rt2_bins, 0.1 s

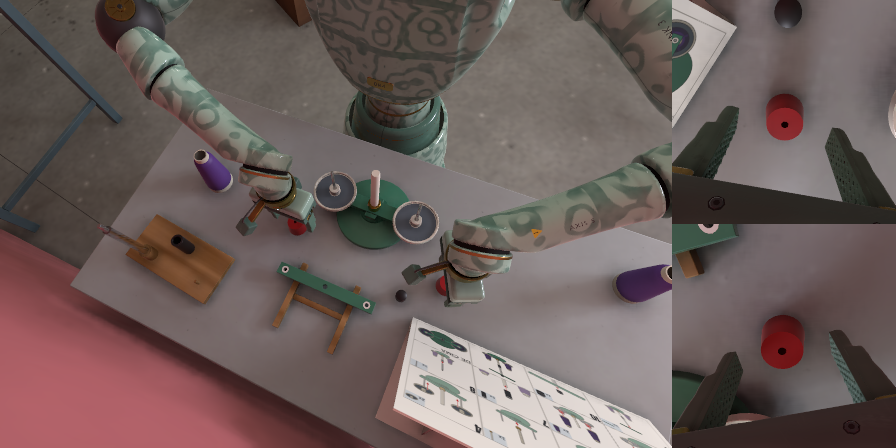R 492 -59 43, -1 2 -100, -1 -100 -2, 72. L 499 270 65, 0 0 -100, -91 -42 0, 72. Base. Camera 701 192 748, -31 -22 -93, -41 91 -8

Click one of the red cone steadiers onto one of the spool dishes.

0 128 128 122 128 128 128 87 128 128 128 128 128 128 87 128 128 128
